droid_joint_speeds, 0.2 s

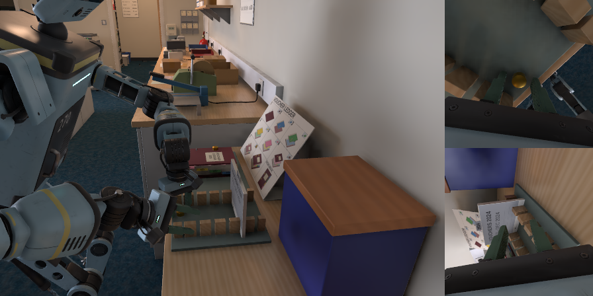R joints 33 79 -46 130 -11 -29 -24, 455 -299 115, 81 32 -49, -36 -38 -85, 40. L joints 93 -8 -95 72 -112 81 19, 424 -125 24, 0 -1 -100, -90 -45 0, 44. Torso joints 409. Base. Camera 445 -911 591, 13 90 -41, 99 -14 1

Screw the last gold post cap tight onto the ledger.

[0.00, 0.00, 0.00, 0.00, 0.00, 0.00, 0.00, 0.64, 0.00, 0.00, 0.00, 0.00, 0.00, 0.00, 0.00, 0.97, 0.000, 0.000, 0.000, 0.00]
